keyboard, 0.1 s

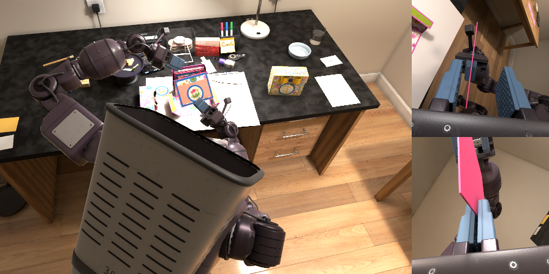R 7 926 866, -72 -60 35, -30 73 62, 1. L -72 808 949, 89 46 -9, 30 -71 -64, 43. Camera 1843, 3 80 60, 100 -4 0

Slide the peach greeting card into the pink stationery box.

R> r1 w1 x1
